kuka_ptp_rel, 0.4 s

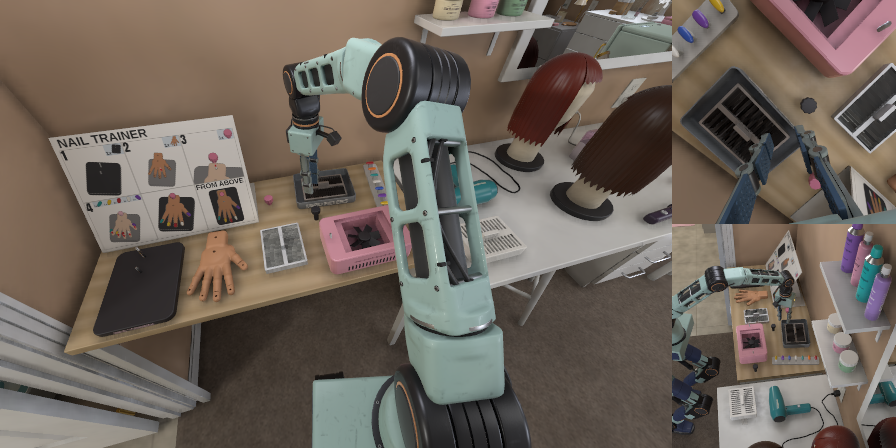R joints -3 45 24 70 -18 69 -44, 610 173 97, 0 0 -100, -94 33 0, 36. Torso joints 224. Base. Camera -2 131 598, 66 -3 -75, -5 -100 0

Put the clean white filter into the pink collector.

PTP_REL {A1 -6.31, A2 -10.49, A3 -3.70, A4 16.96, A5 4.83, A6 -7.58, A7 28.67}
